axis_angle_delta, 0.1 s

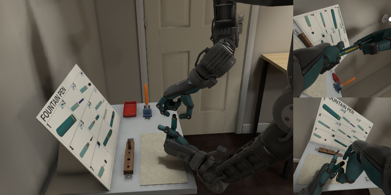R 225 -13 157, 8 3 -100, 92 -38 6, 16, tips 16 25 107, 17 69 108, 6 44 71, -10 40 64. L 230 -63 100, 10 -95 31, -98 -14 -11, 0, tips 54 -100 78, 23 -46 56, 5 -44 52, -12 -42 47. Base. Camera 309 643 559, 0 -90 -44, -100 3 -6

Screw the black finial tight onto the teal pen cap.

right position: 0.0 0.0 0.0; gripper: 1.7; thumb: 0.1 0.0 0.0; index: 0.0 0.0 0.0; middle: 0.0 0.0 0.3; ring: 0.0 0.0 0.2
left position: 0.0 0.0 0.0; thumb: 0.0 0.0 0.0; index: 0.0 -0.3 -0.1; middle: 0.0 -0.5 0.0; ring: 0.0 -0.3 -0.1
base: 0.0 0.0 0.0
